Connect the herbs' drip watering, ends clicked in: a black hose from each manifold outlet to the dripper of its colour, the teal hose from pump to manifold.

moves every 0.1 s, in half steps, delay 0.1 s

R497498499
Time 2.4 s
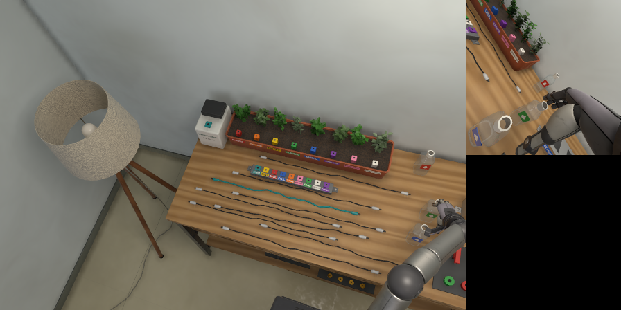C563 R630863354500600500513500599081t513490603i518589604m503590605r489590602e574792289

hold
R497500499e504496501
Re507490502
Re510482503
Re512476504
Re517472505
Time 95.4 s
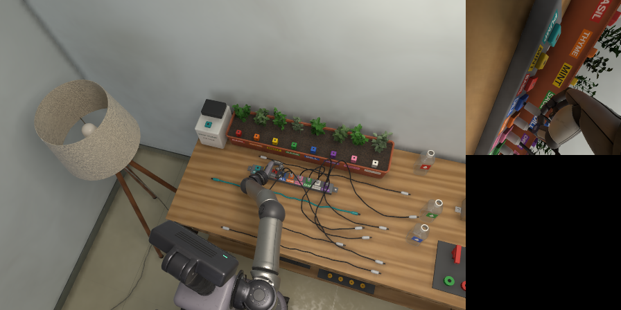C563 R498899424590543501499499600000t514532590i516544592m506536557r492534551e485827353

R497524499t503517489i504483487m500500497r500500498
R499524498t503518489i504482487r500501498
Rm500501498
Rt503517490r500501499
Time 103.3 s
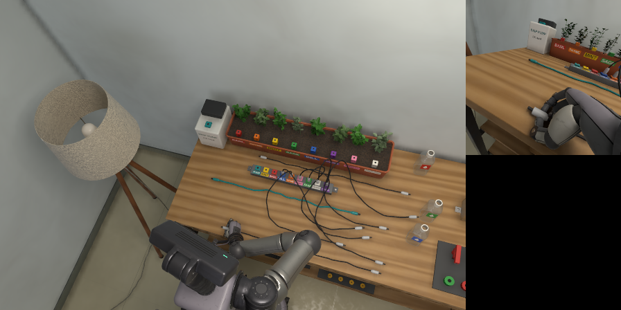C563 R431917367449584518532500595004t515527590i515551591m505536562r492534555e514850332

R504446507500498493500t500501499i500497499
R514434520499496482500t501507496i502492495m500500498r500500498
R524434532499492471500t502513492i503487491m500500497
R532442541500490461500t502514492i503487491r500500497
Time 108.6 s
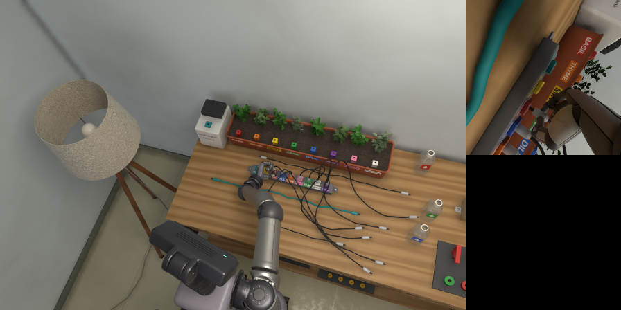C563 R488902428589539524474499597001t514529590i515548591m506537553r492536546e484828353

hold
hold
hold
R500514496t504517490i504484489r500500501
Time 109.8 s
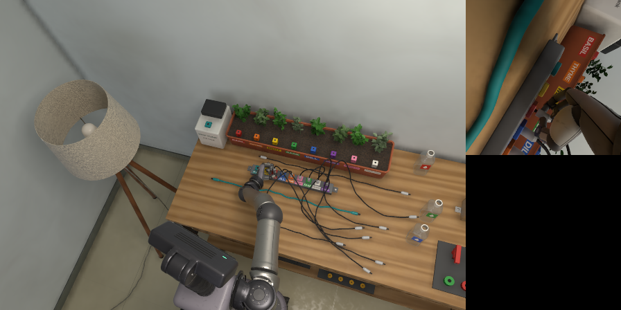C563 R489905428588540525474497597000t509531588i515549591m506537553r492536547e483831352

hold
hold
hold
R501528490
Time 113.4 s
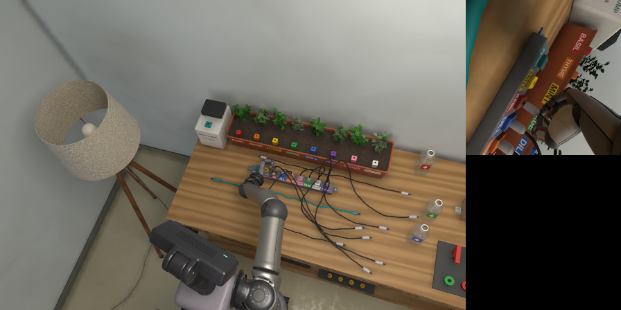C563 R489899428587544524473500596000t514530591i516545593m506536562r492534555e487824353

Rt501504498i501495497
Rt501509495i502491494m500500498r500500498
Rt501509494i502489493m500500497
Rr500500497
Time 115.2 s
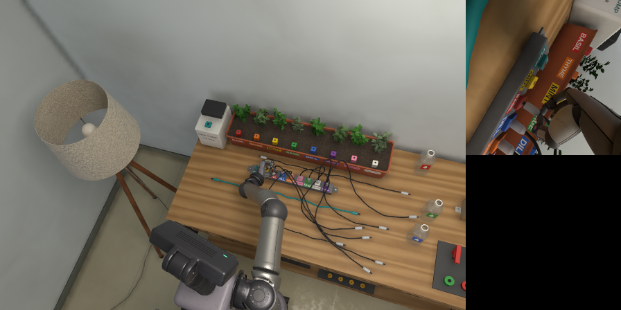C563 R489899429587544524474500596000t514531590i516544592m506537552r492536547e487824353

R498520497t502513492i503487491
R498524497t502515491i503485490
R498524497t503516490i504484488
Rt503518489i504483487
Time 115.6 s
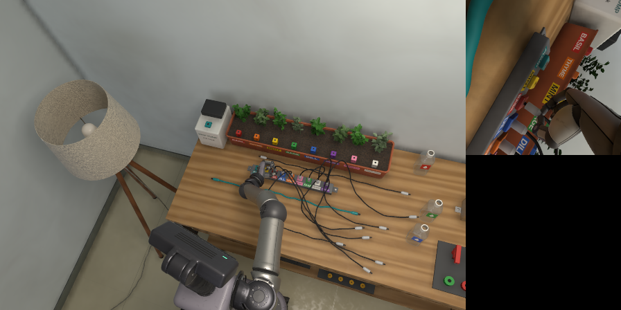C563 R489899428587543524474499596000t514532590i516544592m506537552r492536547e487825353

Rt503519488i504482486
hold
hold
R495524499
R495528499
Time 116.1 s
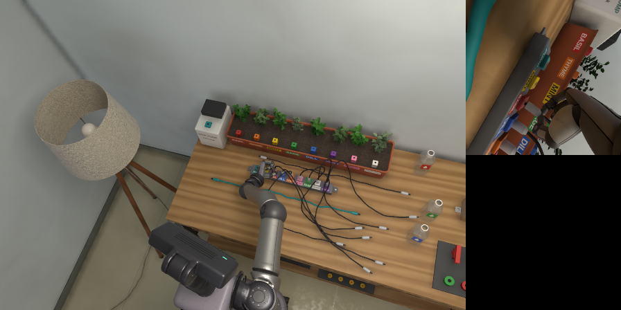C563 R489899428587543524474499596000t514532590i516544592m506537552r492536547e487825353

R492530498
R493532497
R493532497
hold
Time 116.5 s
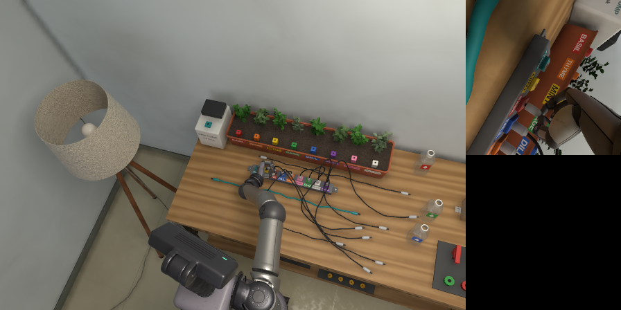C563 R489900428587543524474498596000t513532590i516544592m506537552r492536547e486826353

Rt504518489
hold
hold
hold
R496514498t504517489i504483487
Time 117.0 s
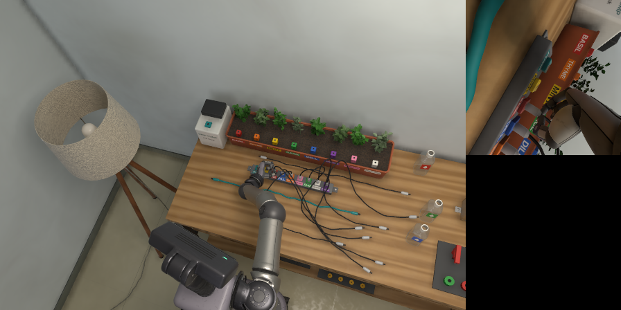C563 R489901428587543524474498596000t513532590i516544592m506537552r492536547e486827353

R496506498t502509494i502491493m500500503r500499502
R497500499t501496500i499506499m500500505r500498506
R495492499t500488501i498514500m500498507r500499506
R475478494t501487502i498515501m500499507r500500506
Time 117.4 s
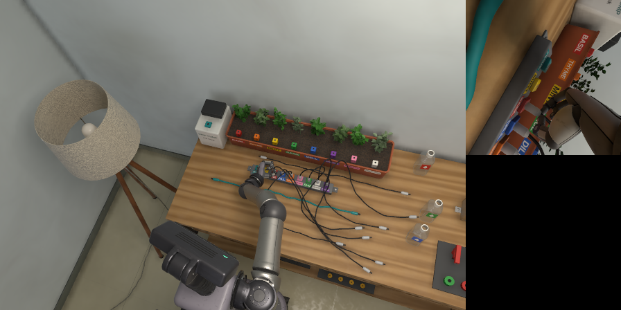C563 R489901428586544524474500596000t513531589i516547591m506537556r492534550e486826353

R456456489t501489502r500500504
R438438481t500496500i499503500
R430420477
R432402476i500499500
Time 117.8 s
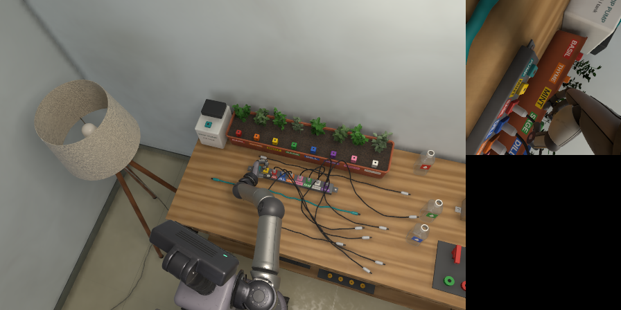C563 R482894427586544524473500596016t514519591i514559592m506536562r492534555e485821353

R442388474t500501500e497420495
R457380472e507414489
R473376470e515412482
R482376471e519414477
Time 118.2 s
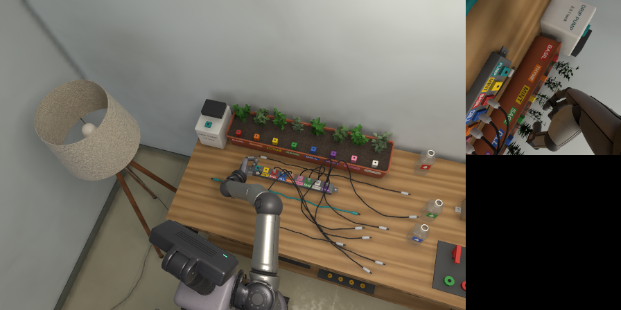C563 R472876423586544524473500596015t514520591i514559592m506536562r492534556e484808353

R487378471
R489390474
R491408477
R495440484
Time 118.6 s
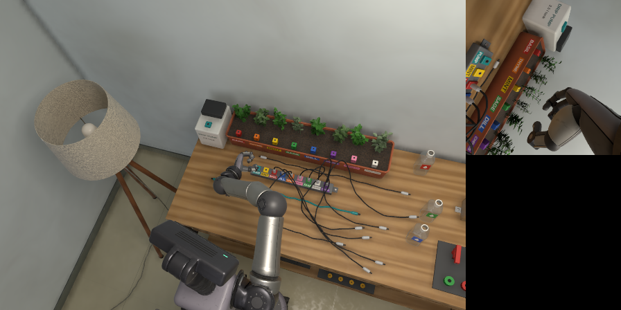C563 R470856418586544524473500596015t514520591i514559592m506536562r492534556e487793348

hold
hold
hold
hold
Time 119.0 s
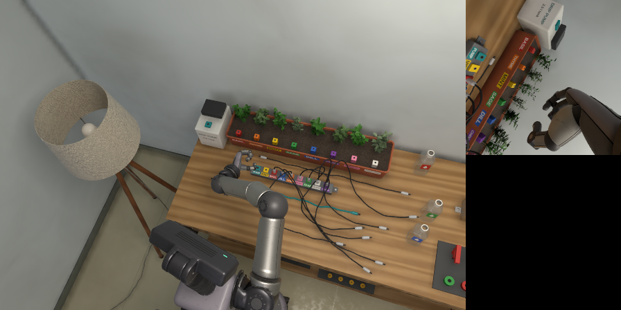C563 R470851417586544524473500596015t514520591i514559592m506536562r492534556e488788346

hold
B500499500
B500495500
B501486500
B503475501
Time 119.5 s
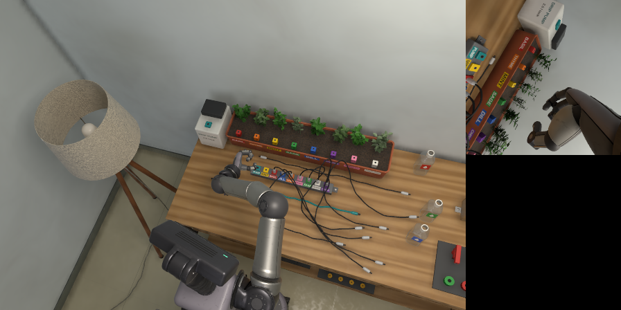C563 R471851417587544524473500596015t514520591i514559592m506536562r492534556e489788345

B504465501
B505457501
B506450500
B506443501
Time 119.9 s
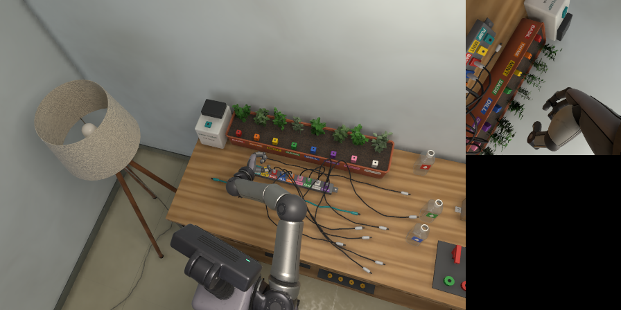C563 R486851413587544524473500596015t514520591i514559592m506536562r492534556e502788342

B507438501
B507435501
B507433501
B507432501
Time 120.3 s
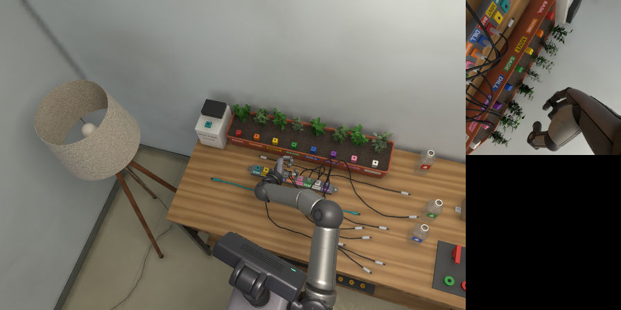C563 R513851407586544524473500596015t514520591i514559592m506536562r492534556e528788337

B508433501
B507437501
B506441501
B506447501
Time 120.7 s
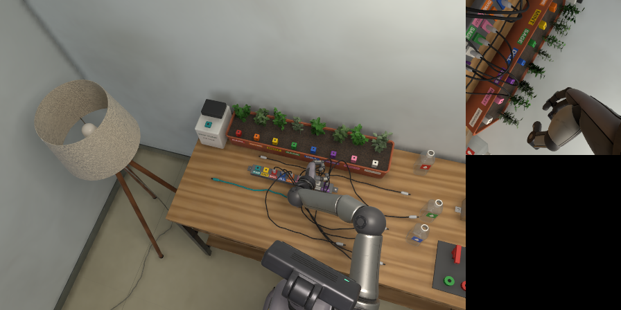C563 R541851401586544525473500596015t514520591i514559592m506536562r492534556e556788331

B506453501
B504462501
B503471501
B502481500
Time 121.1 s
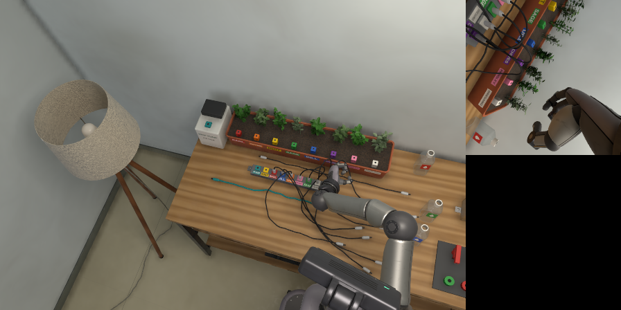C563 R559851397586544525472500596015t514520591i514559592m506536562r492534556e576788326

B501490500
hold
hold
hold
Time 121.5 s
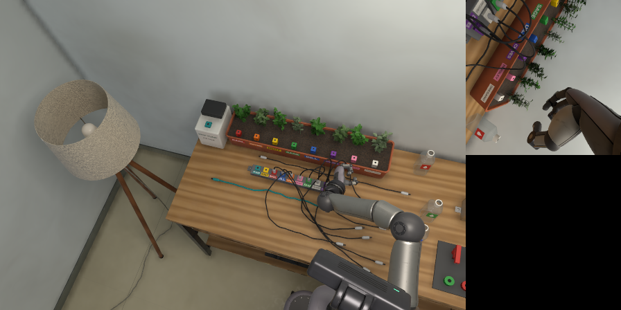C563 R562851396586544525472500596015t514520591i514559592m506536562r492534556e581788325

hold
hold
R532494500501506509500
R565490504501514518500
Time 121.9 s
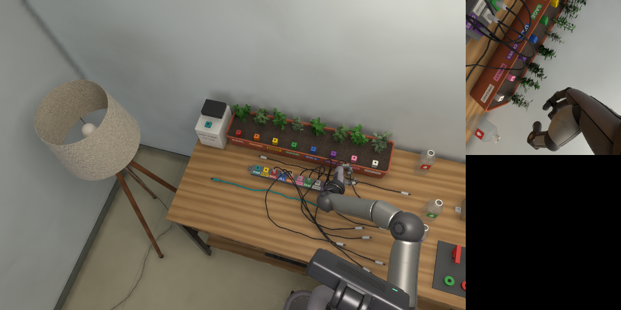C563 R562851396586544525472500596015t514520591i514559592m506536562r492534556e581788325

R599492507500522528500
R616498508500526532500
R618516507501528537500
R609536508502530538500e577530478
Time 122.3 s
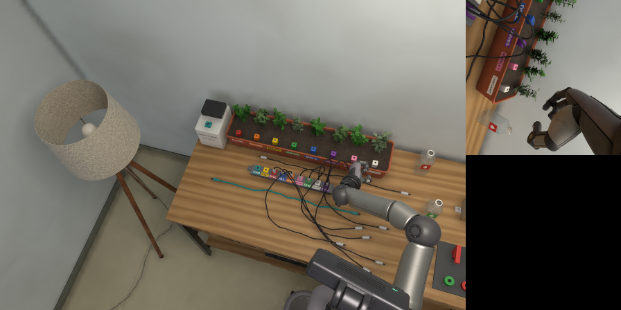C563 R578851397581557515484496599015t514520591i514559592m506536562r492534556e591787322

R599560507502530538500e566546487
R590576508501530537500e558556492
R584590509501530537500
R578600507501530537500
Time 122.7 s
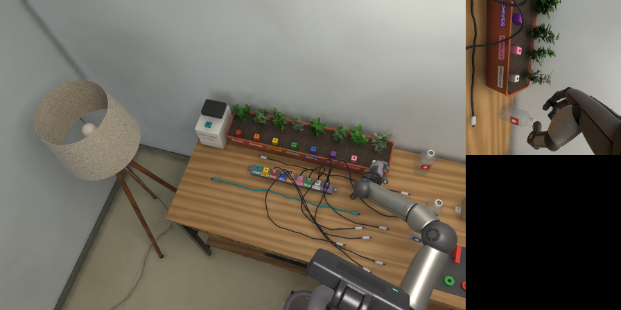C563 R594861398568573503503494600015t514520591i514559592m506536562r492534556e602794319

R576608507501530537500
R576610507501530537500
R575612505502528536500
R572612504502526536500
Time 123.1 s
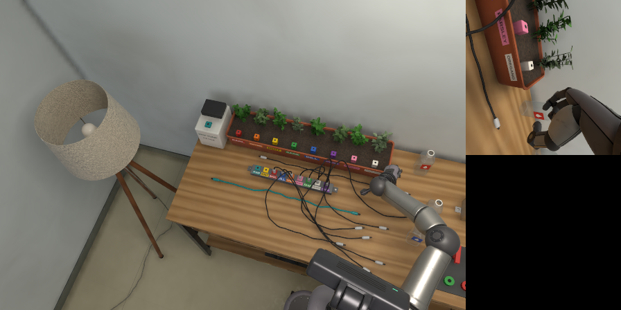C563 R607880399550586492521497598015t514520591i514559592m506536562r492534556e608805319

R561608501502522527500
R547602498502516520500
R530590496502508511500
R520574495e495554503
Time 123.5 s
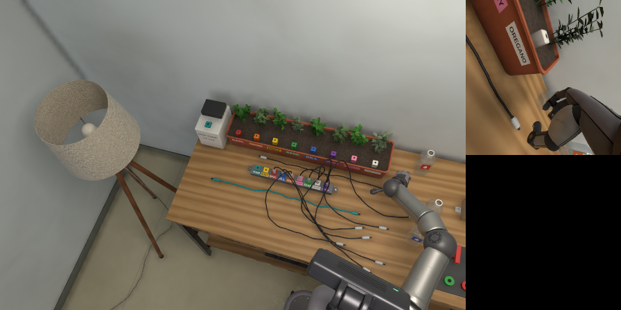C563 R617898399535593488533500594015t514520591i514559592m506536562r492534556e610817319

R510548497e497540499
R505526497e497522502
Re498508501
hold
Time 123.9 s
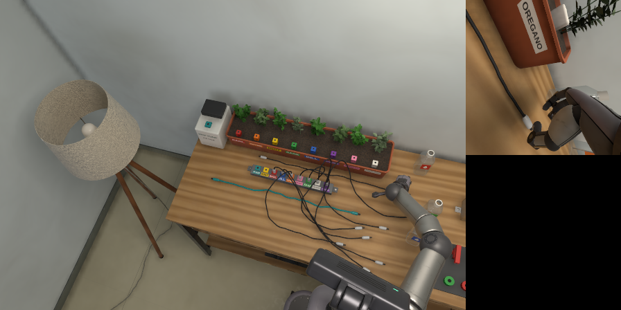C563 R619906399534593488534500594015t514520591i514559592m506536562r492534556e609824319

R496498498
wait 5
R496496500
hold
hold
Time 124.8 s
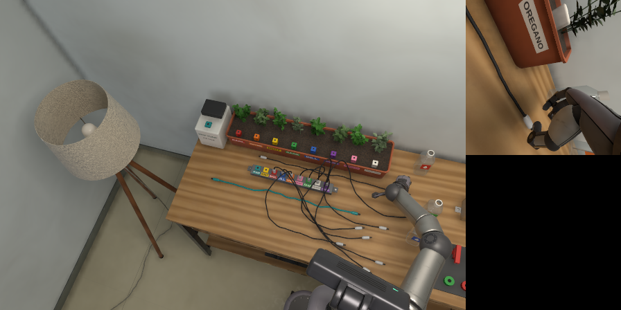C563 R619906399534593488534500594015t514520591i514559592m506536562r492534556e609824319

R505514497t500501499i500498499
R515530494500502500500t501508497i502492497m500500499r500500498
R518542492t500502499i500498499m499500501r500499500
R517542493t501508498i501493498m500500499r500500499
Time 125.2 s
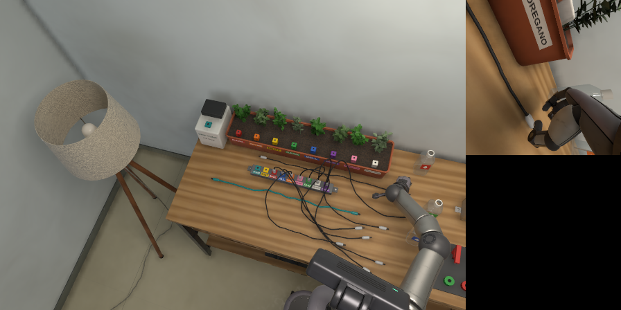C563 R620909398534593488534500594009t514524589i515554590m506536561r492534555e609825320

R510538494t500499502i499502502m500500501r500500501
R504530495t500502500i500496500m500500499r500500499
R501518497t500497501i500503501m500500501r500500501
Ri500502501
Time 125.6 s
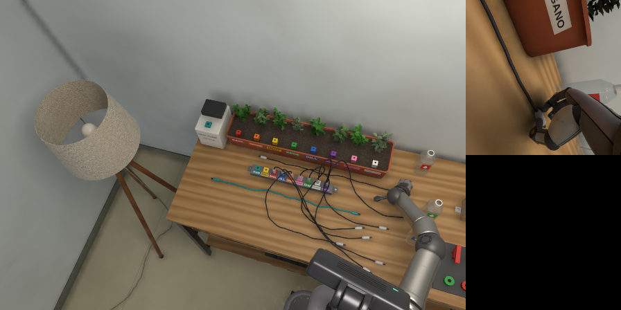C563 R622916397533593488534500594006t515526590i515552591m505536561r492534555e607830320

Rt500498501
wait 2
Rt500505500i500495500
hold
Ri500495500
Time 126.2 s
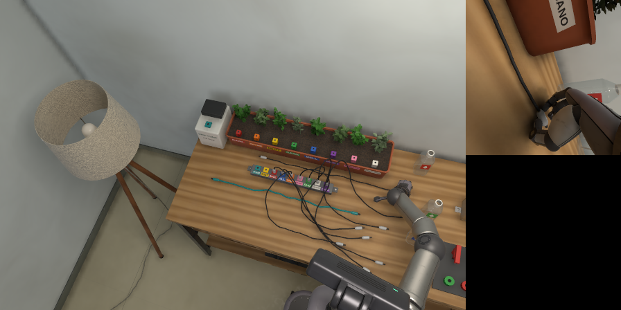C563 R622916397533593488534500594008t514525591i515554592m505536562r492534556e607831320

Ri501495500
R499498498t500500499i500497499
Rt501506496i502492495m500500498r500500498
Rt502513492i503488491m500500497
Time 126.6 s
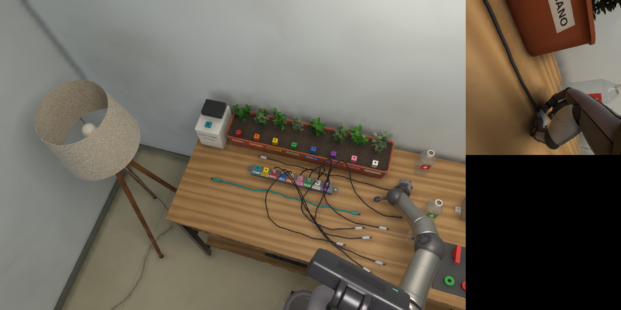C563 R622916397533593488534500594003t514527591i515550592m505536562r492534556e607831320

Rt502514492i503487492r500500497
Rt501510495i502490495m500500497
R497496499t500505499i501494498m500500497r500500498
R497480499r500500498
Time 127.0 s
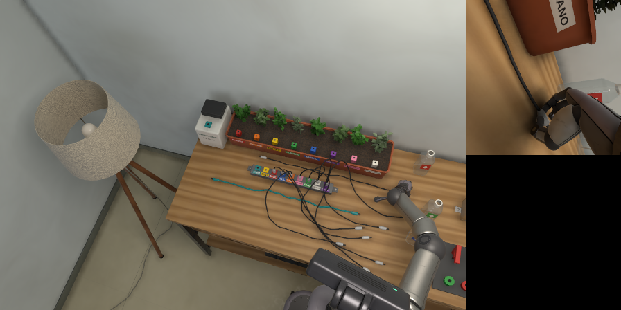C563 R622916397533593488534500594001t515529589i515549591m506536559r492534553e607831320

R496450500i501493497m500500497r500500498
R493414500t501506497r500500498
R487384498
R482366497m500500498r500500498e534418478
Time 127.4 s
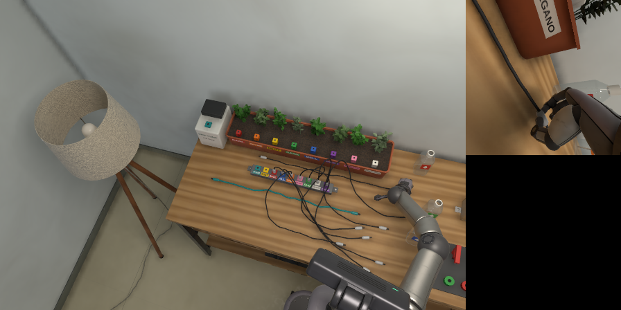C563 R622910398534593488534500594002t515528590i515549592m506536556r492534550e609826319

R477356497e528418477
R477352497t501508497i502492496m500501498r500501498e524424474
R477352497t501509496i502490495e515424478
R477352497t501511495i502489494m500501499e509426476
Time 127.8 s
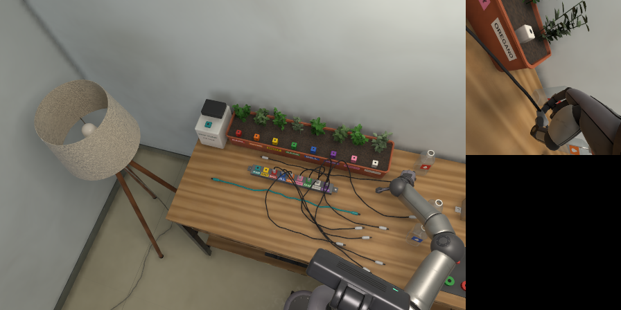C563 R619888397534593488534500594002t515528590i515549592m506537554r492534548e614812315

R476352498t501509495i501491494r500501499
R476354498t501506497i501494496
R476352498
R475354496
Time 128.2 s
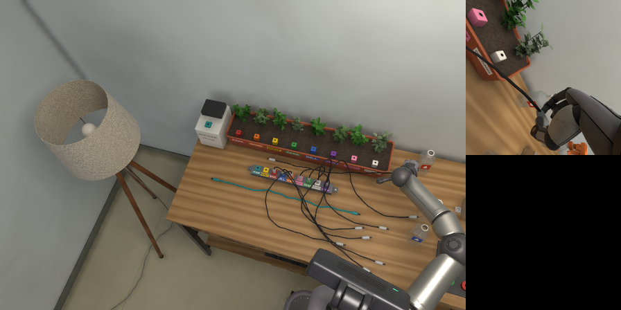C563 R616863397533593488534500594002t515528590i515548591m506538553r492536547e615800311

R473354497t500506498r500501500
R471354498
R467354499
R465354500502500499500
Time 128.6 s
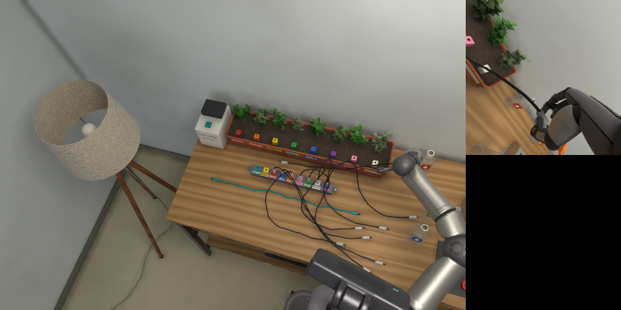C563 R612839397533593488534500594002t515528590i515548591m506538553r492536547e613790309

R462356499505498497500
R461356497511496496500
R463356496519494493500e476456486
R462356494527492491500
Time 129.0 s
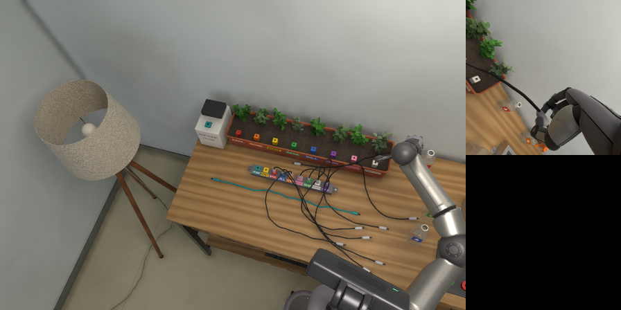C563 R606816397535593491534497594002t515528590i515548591m506538553r492537547e607781308

R465358492533490490500
R466362490539488487500
R469368486540486486500t501508497i501492496
R470374485542486485500t502510496i502491495
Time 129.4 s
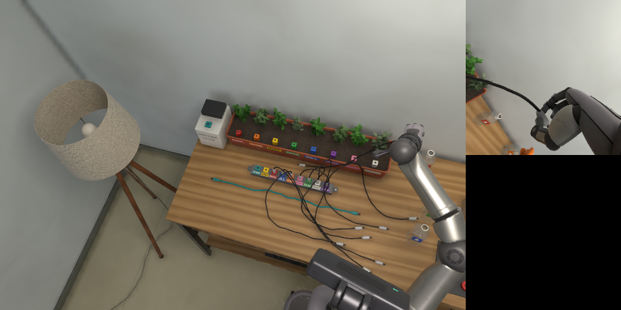C563 R601792397540591509528479594002t514528590i515548591m506538553r492537547e605774303

R474380483544486484500t502511495i502489494
R474386483544486484500t501510495i502490494
R474392480544486484500t501505497i500493496
R475394477541488483500
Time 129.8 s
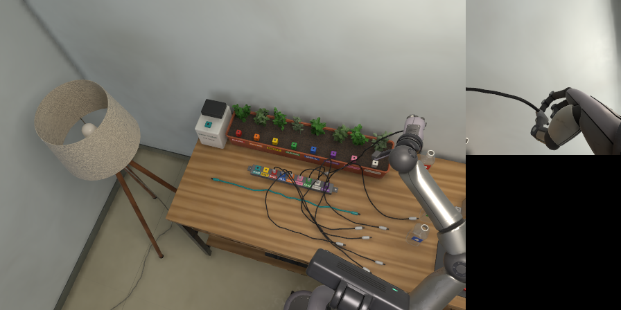C563 R597772396546582534517454587001t514529590i518548592m506538553r492537547e605769296

R474394471541488483500i500494496
R469394463538488485500e508486465
R461396449532490488500
R451406432521492492500
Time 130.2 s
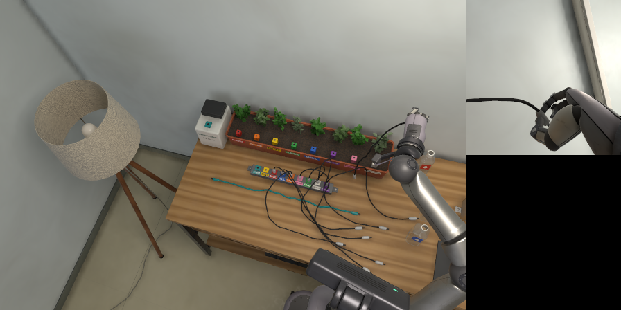C563 R593754392550567554506434575002t515528590i516548591m506538553r492537547e606766289

R440422410506498499500
R431438394495500503500
R425450384490502506500e478474462
R425458379487502505500t502507498i501493497e484484477
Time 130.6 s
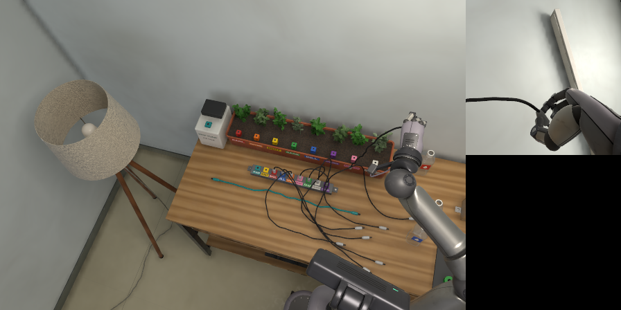C563 R585740379550562561503429570002t515528590i516548591m506538553r492537547e604761282

R427462378489502504500t502509497i501492496e486488487
R433466389490502503500t502511496i501491495e485490495
R442470404t502512494i502489493e483488494
R457478430497500502500t502513493i503488492
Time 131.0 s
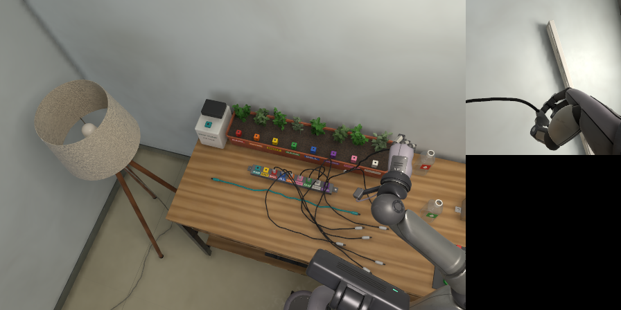C563 R573733359549566557505433574002t515528590i515548591m506538553r492537547e602759279

R474486460t502514492i503486491
Rt501510495i502490494
R495498496498500501500t500505498i501494497
hold
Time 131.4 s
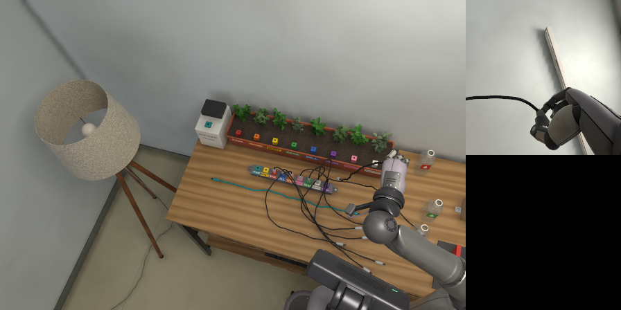C563 R567731350548568556506434575002t516529590i515548591m506538553r492537547e600758278

Rt501506498
hold
hold
hold
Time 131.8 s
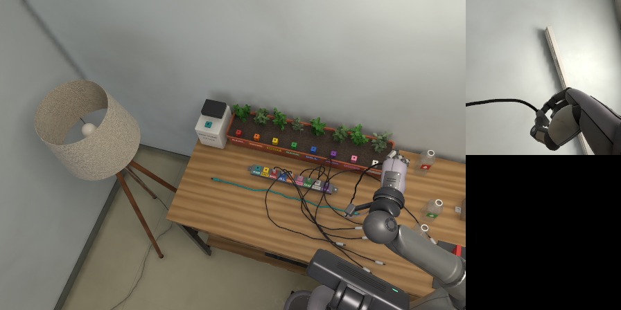C563 R567731350548568555506435575002t515528590i515548591m506538553r492537547e600757278

hold
R497500502
hold
R497500502
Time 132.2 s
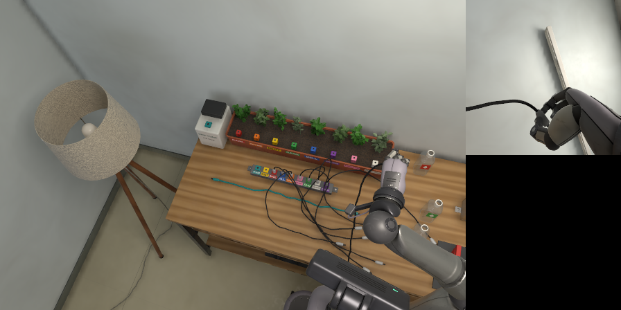C563 R567731350548568555506435575002t515528590i515548591m506538553r492537547e600757278

hold
hold
hold
hold
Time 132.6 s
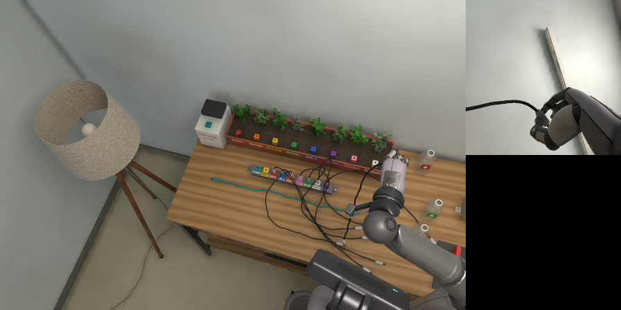C563 R567731350548568555506435575002t515528590i515548591m506538553r492537547e600757278

R498500501
hold
hold
hold
